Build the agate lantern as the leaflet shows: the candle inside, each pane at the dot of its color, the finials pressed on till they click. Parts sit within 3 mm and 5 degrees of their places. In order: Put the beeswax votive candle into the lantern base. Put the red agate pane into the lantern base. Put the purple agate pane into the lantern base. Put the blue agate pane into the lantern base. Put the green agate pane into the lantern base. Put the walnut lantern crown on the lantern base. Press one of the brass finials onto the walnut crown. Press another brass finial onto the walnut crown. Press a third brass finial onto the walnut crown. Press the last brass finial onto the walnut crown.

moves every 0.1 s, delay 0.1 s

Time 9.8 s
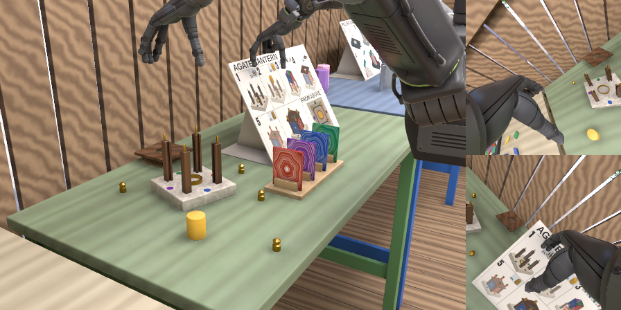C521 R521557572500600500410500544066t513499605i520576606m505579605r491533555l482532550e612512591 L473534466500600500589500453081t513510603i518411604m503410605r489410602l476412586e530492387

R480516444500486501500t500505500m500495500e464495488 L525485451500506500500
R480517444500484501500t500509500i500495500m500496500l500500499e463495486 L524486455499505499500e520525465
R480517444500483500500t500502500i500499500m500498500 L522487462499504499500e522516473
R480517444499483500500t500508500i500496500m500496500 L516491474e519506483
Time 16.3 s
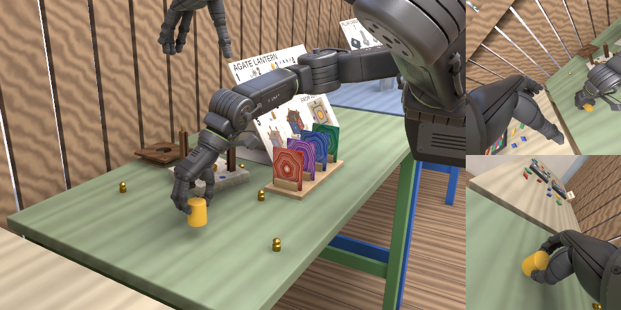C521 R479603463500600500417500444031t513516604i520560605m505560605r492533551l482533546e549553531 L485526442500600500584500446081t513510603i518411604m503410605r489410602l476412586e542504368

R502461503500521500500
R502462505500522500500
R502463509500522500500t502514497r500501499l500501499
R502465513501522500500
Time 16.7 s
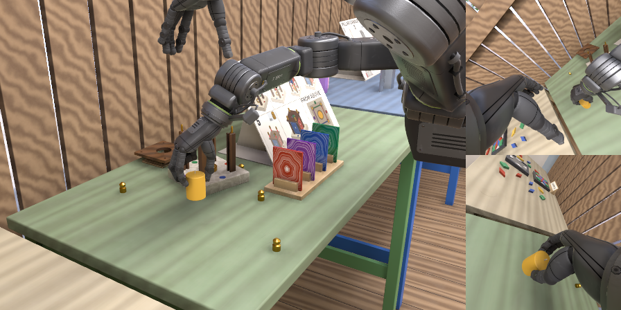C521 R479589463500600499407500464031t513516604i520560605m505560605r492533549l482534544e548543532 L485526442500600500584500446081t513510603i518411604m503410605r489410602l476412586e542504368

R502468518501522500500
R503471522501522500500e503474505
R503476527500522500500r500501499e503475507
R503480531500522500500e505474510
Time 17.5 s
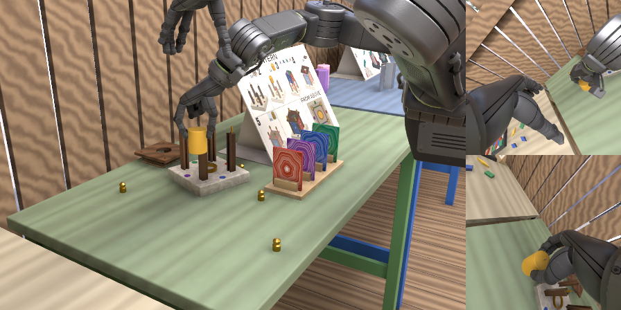C521 R480573480499600499402500517031t514516604i520560605m505560605r492535547l482535543e550526537 L485526442500600500584500446081t513510603i518411604m503410605r489410602l476412586e542504368

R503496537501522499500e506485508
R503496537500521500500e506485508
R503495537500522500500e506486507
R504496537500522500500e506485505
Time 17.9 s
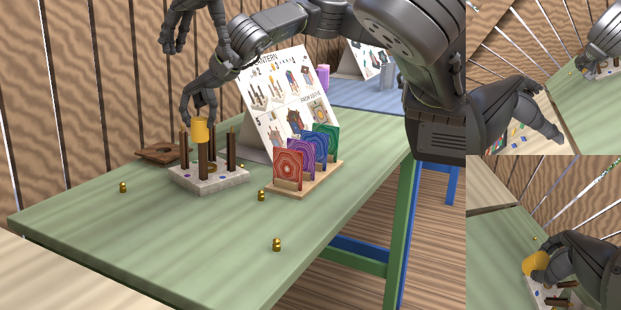C521 R480571493500600500410500543031t513516604i520560605m505560605r491536547l482535543e552521541 L485526442500600500584500446081t513510603i518411604m503410605r489410602l476412586e542504368

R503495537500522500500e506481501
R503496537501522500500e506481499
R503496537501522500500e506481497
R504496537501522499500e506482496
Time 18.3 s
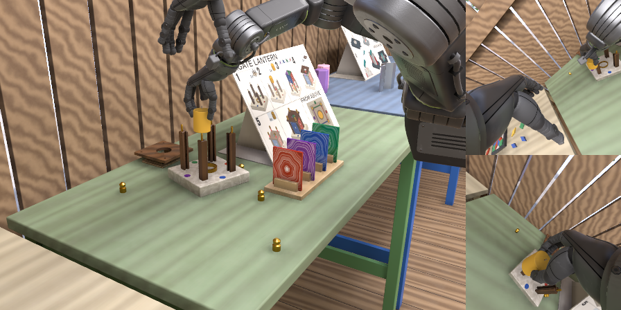C521 R480570506499600500424500565031t513516604i520560605m505560605r491536547l482535543e555515542 L485526442500600500584500446081t513510603i518411604m503410605r489410602l476412586e542504368

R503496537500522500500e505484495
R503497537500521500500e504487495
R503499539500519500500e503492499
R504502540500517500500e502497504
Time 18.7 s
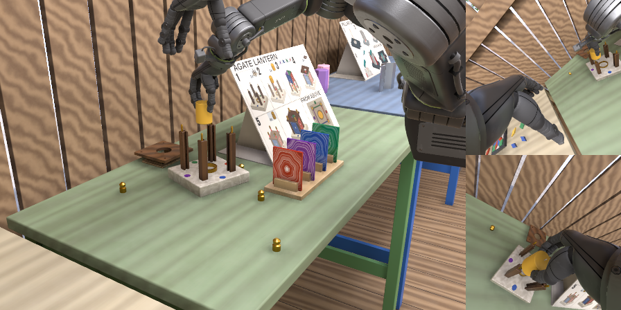C521 R481569519500600500444500583031t513516604i520560605m505560605r491536547l482535543e557509542 L485526442500600500584500446081t513510603i518411604m503410605r489410602l476412586e542504368

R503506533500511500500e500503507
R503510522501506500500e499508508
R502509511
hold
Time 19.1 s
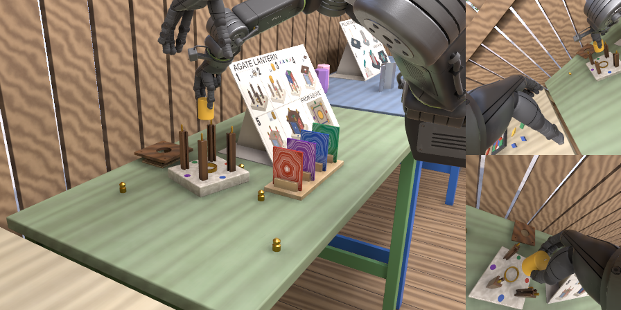C521 R481571530500600500457500590031t513516604i520560605m505560605r491536547l482535543e558509544 L485526442500600500584500446081t513510603i518411604m503410605r489410602l476412586e542504368

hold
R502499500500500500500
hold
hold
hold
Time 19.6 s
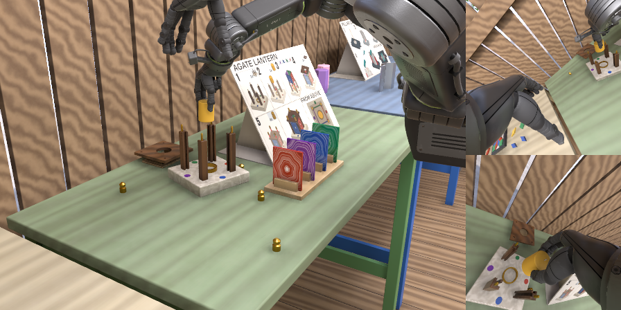C521 R482573531500600500458500591031t513516604i520560605m505560605r491536547l482535543e557510545 L485526442500600500584500446081t513510603i518411604m503410605r489410602l476412586e542504368

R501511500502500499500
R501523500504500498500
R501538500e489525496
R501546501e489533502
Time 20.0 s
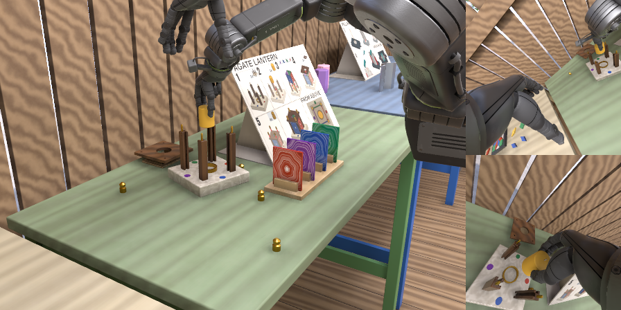C521 R482578531502600503458498591031t513516604i520560605m505560605r491536547l482535543e556512544 L485526442500600500584500446081t513510603i518411604m503410605r489410602l476412586e542504368

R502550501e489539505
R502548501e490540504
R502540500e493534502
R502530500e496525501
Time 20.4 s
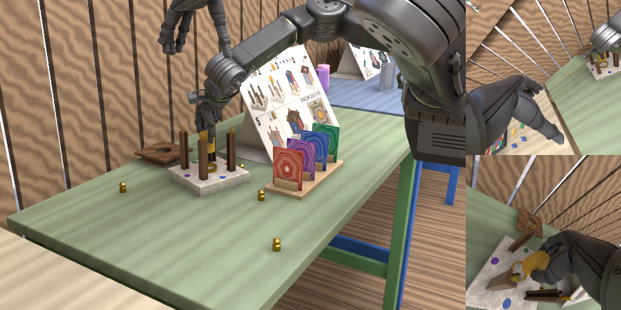C521 R481595531502600504458497591031t513516604i520560605m505560605r491536547l482535543e553524545 L485526442500600500584500446081t513510603i518411604m503410605r489410602l476412586e542504368

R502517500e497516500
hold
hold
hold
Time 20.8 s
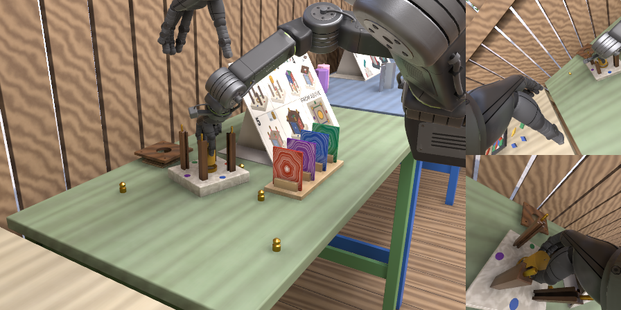C521 R481601531502600504458497591031t513516604i520560605m505560605r491536547l482535543e552530546 L485526442500600500584500446081t513510603i518411604m503410605r489410602l476412586e542504368

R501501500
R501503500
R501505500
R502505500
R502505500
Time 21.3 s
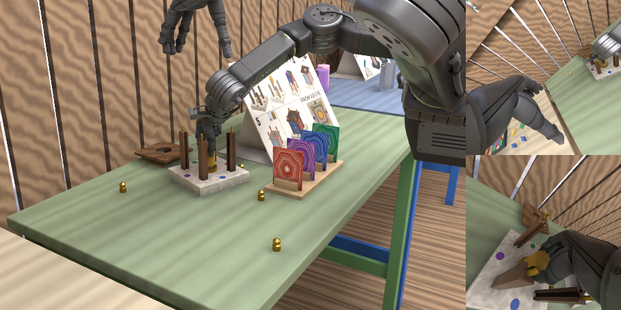C521 R481602531502600504458497591031t513516604i520560605m505560605r491536547l482535543e552531545 L485526442500600500584500446081t513510603i518411604m503410605r489410602l476412586e542504368

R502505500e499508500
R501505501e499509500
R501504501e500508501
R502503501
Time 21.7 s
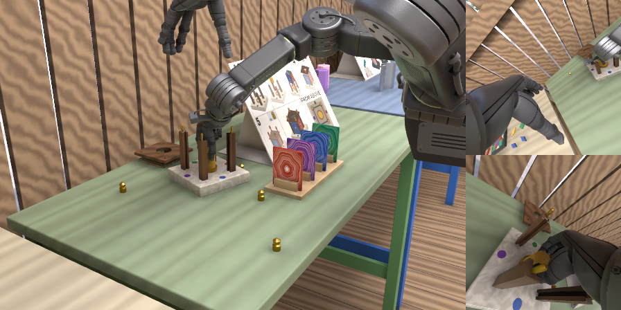C521 R481604531502600504458497591031t513516604i520560605m505560605r491536547l482535543e552533545 L485526442500600500584500446081t513510603i518411604m503410605r489410602l476412586e542504368

hold
hold
hold
Rt501511498i499494499m500494498
Rt500504500i500498500m500498500
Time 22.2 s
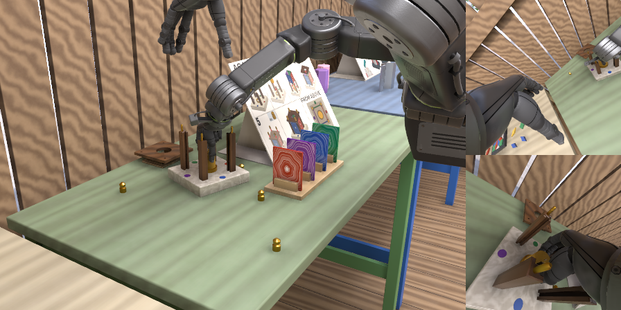C521 R482605531502600504458497591031t513516604i520560605m505560605r491536547l482535543e552534546 L485526442500600500584500446081t513510603i518411604m503410605r489410602l476412586e542504368

Rt500499500i500501500m500501500
Rt500499500i500501500
Rt500499500i500502500m500502500
Rt500498500i500503500m500503500
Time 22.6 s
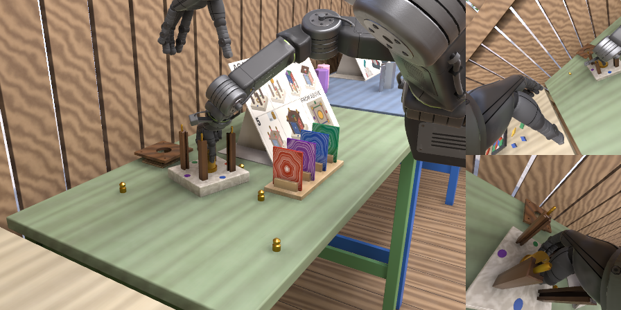C521 R481605531502600504458497591035t513514605i520562605m505561606r491536547l482535543e552534546 L485526442500600500584500446081t513510603i518411604m503410605r489410602l476412586e542504368

Rt500495500i500506500m500507500r500499501l500500501
R501499500i500506500m500507500r501498503l500499503
Rr500499505
Rt500499500l501499504
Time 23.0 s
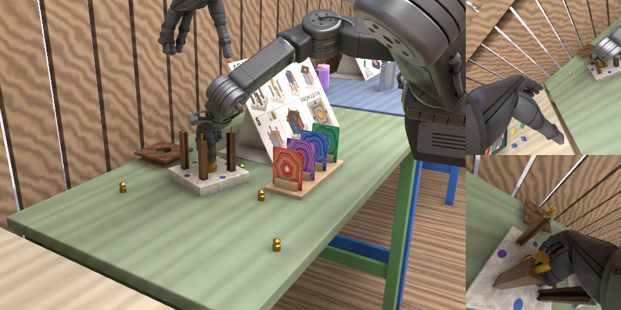C521 R481605531502600504458497591046t513510605i520568605m505568606r492534549l481534545e552534546 L485526442500600500584500446081t513510603i518411604m503410605r489410602l476412586e542504368

Rr500500502l500500503
Rr500500502
R502498501
Rr500500502l501500501
R501495501r500500502
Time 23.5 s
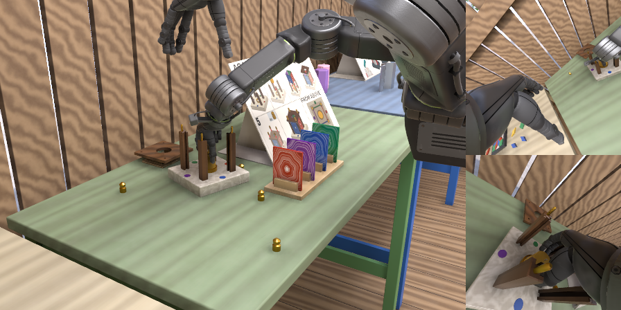C521 R481605531502600504458497591047t513509605i520569605m505569606r491534553l481534548e552534546 L485526442500600500584500446081t513510603i518411604m503410605r489410602l476412586e542504368

R501488500
R501478500r500500502l500499501e502482498
R502466500e503472497
R502455500e505464495
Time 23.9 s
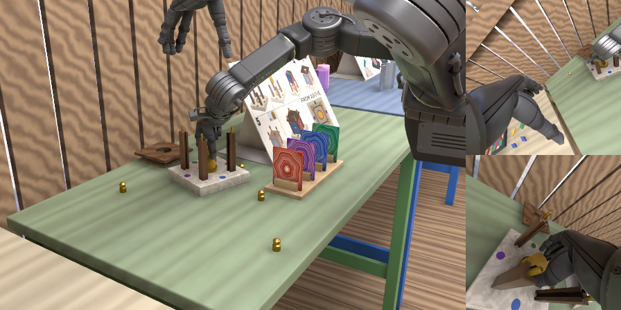C521 R481602531502600504458497591047t513509605i520569605m505569606r492534555l482533549e552532546 L485526442500600500584500446081t513510603i518411604m503410605r489410602l476412586e542504368

R502447500e507460493
R502443500e509458491
R501442501e510459489
R501443501e510463488
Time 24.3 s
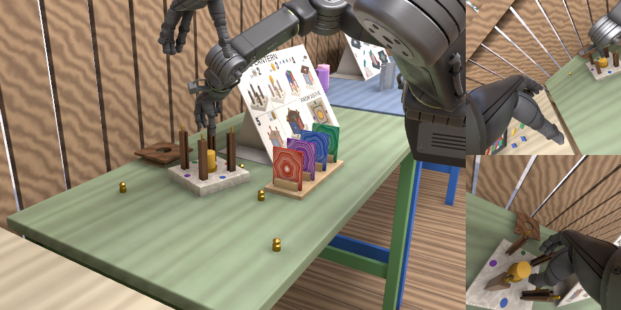C521 R481585531501600504458497591047t513509605i520569605m505569606r492534556l482533550e554518544 L485526442500600500584500446081t513510603i518411604m503410605r489410602l476412586e542504368

R501450501e510469487
R502459500e508476488
R502474500e504486491
Re502494495
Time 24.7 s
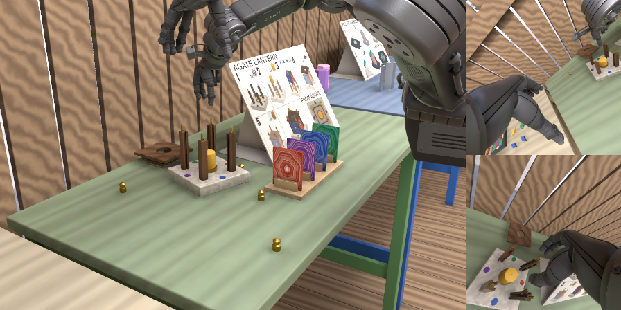C521 R481567531502600504458497591047t513509605i520569605m505569606r492534556l482533550e558506540 L485526442500600500584500446081t513510603i518411604m503410605r489410602l476412586e542504368

hold
hold
R502499501
hold
R503501497497500500500
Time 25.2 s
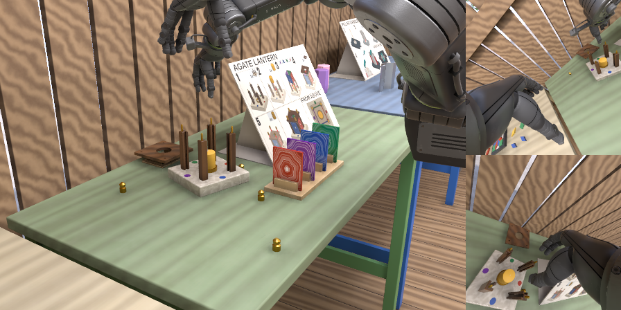C521 R481564531502600504458497591047t513509605i520569605m505569606r492534556l482533550e559504539 L485526442500600500584500446081t513510603i518411604m503410605r489410602l476412586e542504368

R504507490490501500500e500501503
R507514478479504500500e501501507
R511518464467507500500e503501511
R515517449456511500500e505501516
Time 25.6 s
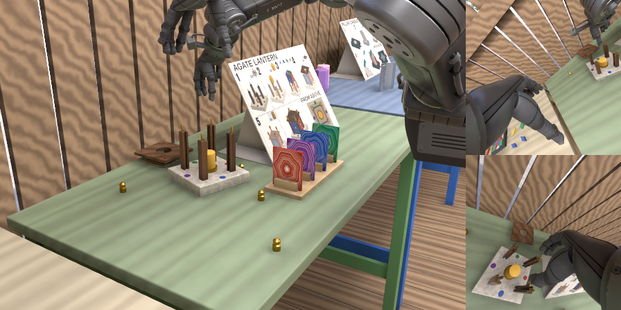C521 R482566527502600493459507591047t513509605i520569605m505569606r492534556l482533550e559503541 L485526442500600500584500446081t513510603i518411604m503410605r489410602l476412586e542504368

R518510436447517500500e507501520
R518496428439524498500e509501524
R515480428434531496500e511502526
R510464435432537492500e512503528
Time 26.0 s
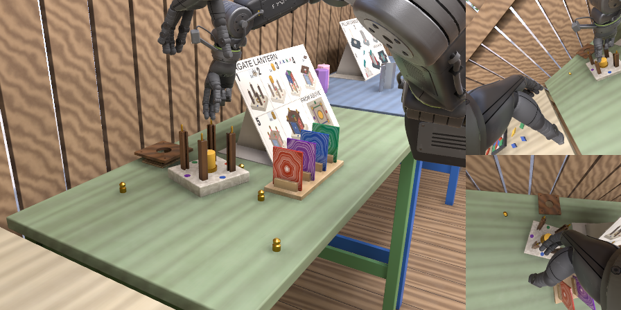C521 R487570505495580440475558578047t513509605i520569605m505569606r492534556l482533550e562503547 L485526442500600500584500446081t513510603i518411604m503410605r489410602l476412586e542504368

R503451448433541488500e513504528
R497446466436544484500e513505528
R493447483441543481500e513506526
R490455498449540479500e513506524
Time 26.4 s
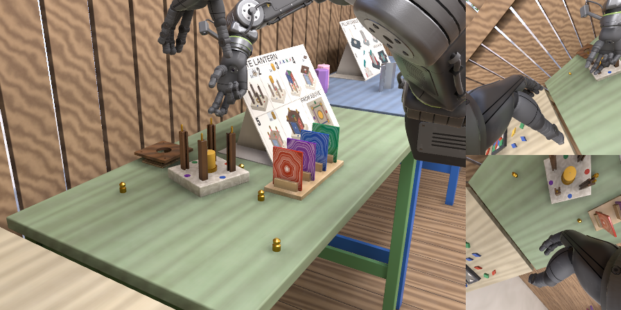C521 R488554484462518409509598516047t513509605i520569605m505569606r492534556l482533550e566503555 L485526442500600500584500446081t513510603i518411604m503410605r489410602l476412586e542504368

R490465507458535480500e511506520
R492475511467528482500e509505516
R495484510477520487500e506504511
R498492507486511492500e503504507
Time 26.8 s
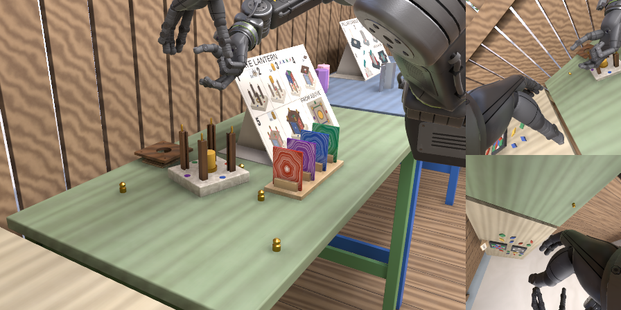C521 R483540485426488434525586456047t513509605i520569605m505569606r492534556l482533550e570504562 L485526442500600500584500446081t513510603i518411604m503410605r489410602l476412586e542504368

R500496504494505497500
hold
hold
hold
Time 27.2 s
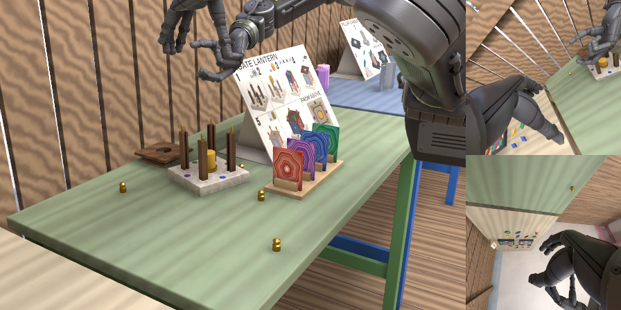C521 R481538487419486443526579444047t513509605i520569605m505569606r492534556l482533550e571504564 L485526442500600500584500446081t513510603i518411604m503410605r489410602l476412586e542504368

R502499500499500500500
R501498502497503498500
R500495506491508494500
R498493512484515488500
R497493519477522482500e508501510
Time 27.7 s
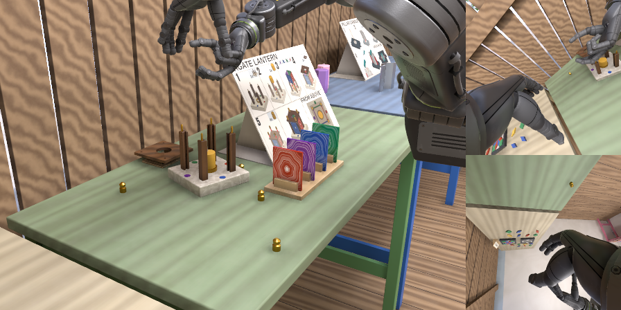C521 R481537488415486448526574438047t513509605i520569605m505569606r492534556l482533550e572505565 L485526442500600500584500446081t513510603i518411604m503410605r489410602l476412586e542504368

R498496526471528475500e511500512
R502503533467534468500
R508513538465538461500
R518525539464540455500e518503518
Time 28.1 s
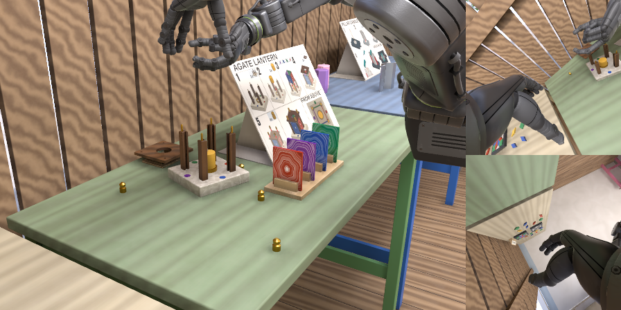C521 R479537499401504484517539410047t513509605i520569605m505569606r492534556l482533550e575505569 L485526442500600500584500446081t513510603i518411604m503410605r489410602l476412586e542504368

R531535536465540450500e519503518
R546543529467538446500e519505518
R559545520470534444500e520503516
R569542511474530444500
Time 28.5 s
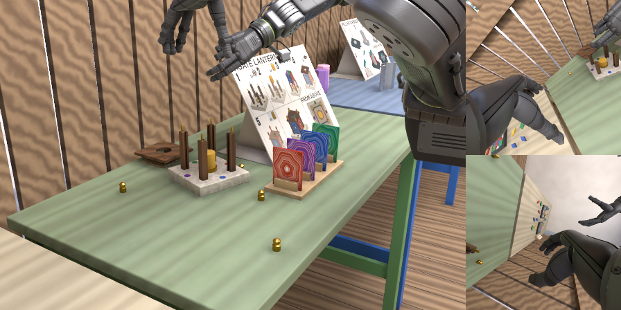C521 R491551512422561514481498402047t513509605i520569605m505569606r492534556l482533550e582507576 L485526442500600500584500446081t513510603i518411604m503410605r489410602l476412586e542504368

R573535503478525446500
R572526498482519451500
R564517495486514459500e511504509
R551510494490509468500e508502506
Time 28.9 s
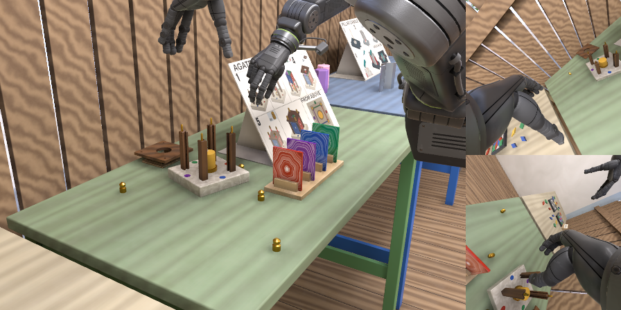C521 R517564513477597509450496414047t513509605i520569605m505569606r492534556l482533550e589508581 L485526442500600500584500446081t513510603i518411604m503410605r489410602l476412586e542504368

R535504496494506479500
R519502497497503488500
R508500499
hold
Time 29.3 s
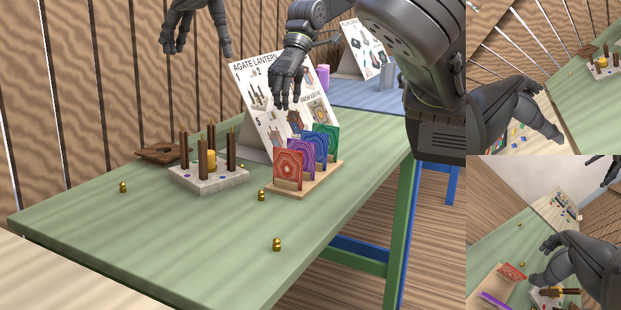C521 R529566511501600502443503418047t513509605i520569605m505569606r492534556l482533550e592508583 L485526442500600500584500446081t513510603i518411604m503410605r489410602l476412586e542504368

hold
hold
hold
R501510500t500504500i500495500m500495500
R501521500t500509500i500490500m500489500
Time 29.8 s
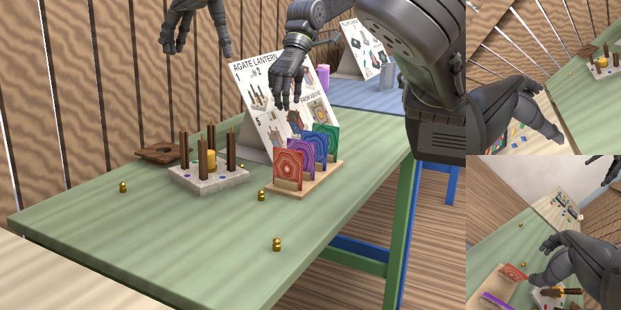C521 R529567511502600502444503418047t513509605i520569605m505569606r492534556l482533550e591509583 L485526442500600500584500446081t513510603i518411604m503410605r489410602l476412586e542504368

R501533500t500512500i500488500m500487500
R501537500t500510500i500494500m500494500
R501538500500499501500t500504500i500495500m500496500e489511499
R501534500i500498499m500498499
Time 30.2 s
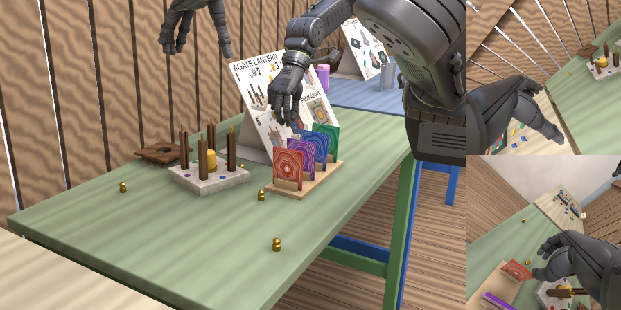C521 R529578511502600502444503417024t513521605i520558605m505558606r492534556l482533550e589512583 L485526442500600500584500446081t513510603i518411604m503410605r489410602l476412586e542504368

R501527500t500505498i499495499m500495498r500500499
R502520500t500502500i500499500m500499500r500499500
R502512500t500504499i500499500m500498500r500500499
Rt500506498i500498499m500497499r500500498l501500498
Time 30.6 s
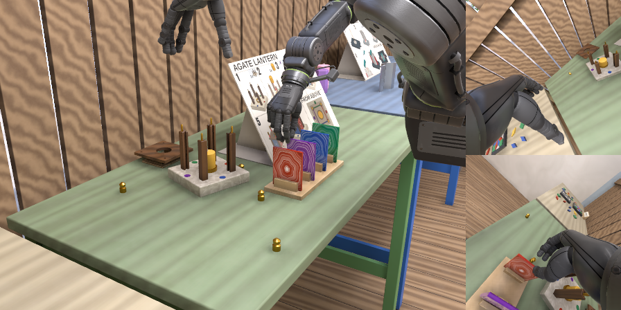C521 R529587511502600502444503417018t513524604i520554605m505555605r492534555l482533550e586515583 L485526442500600500584500446081t513510603i518411604m503410605r489410602l476412586e542504368

Rt500499500i500501500m500501500r500501500l501500500
Rr500500501l500500501
hold
R501501501
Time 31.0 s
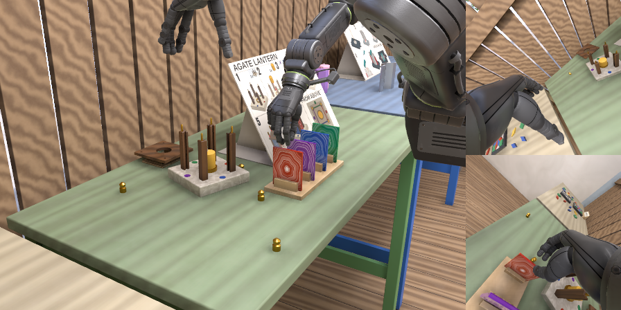C521 R529588511501600502444503417018t513524604i520555605m505555605r492534555l482533550e585516582 L485526442500600500584500446081t513510603i518411604m503410605r489410602l476412586e542504368

R500506501501500500500
R500513502501500499500
R500519502
R501522502
